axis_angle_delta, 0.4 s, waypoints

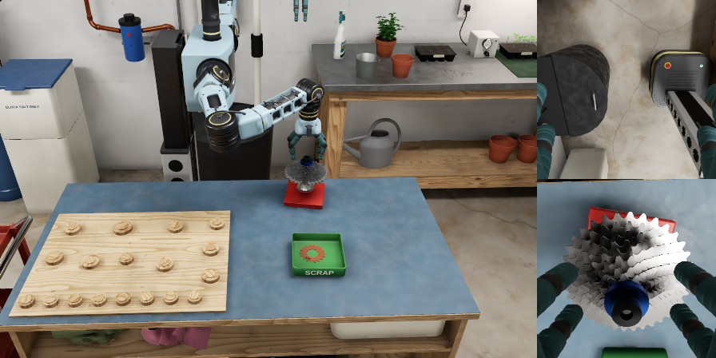R 384 -339 168, 0 0 -100, 100 3 0, 69, tips 19 -43 131, 19 42 131, -19 43 131, -19 -44 131. L 383 422 397, 0 0 -100, 0 -100 0, 112, tips 19 66 131, 19 -66 131, -19 -66 131, -19 66 131. Base. Camera 277 -1733 1031, -1 82 -57, 100 1 0

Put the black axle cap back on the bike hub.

right position: 0.1 0.0 4.7; rotation: -0.20 0.50 -0.84 0.9; gripper: 7.0; thumb: 0.0 0.0 0.0; index: 0.0 0.1 0.0; middle: 0.0 0.1 0.0; ring: 0.0 0.0 0.0
left position: 0.0 0.0 0.0; rotation: 0.06 -1.00 0.03 0.1
base: 0.0 0.0 0.0
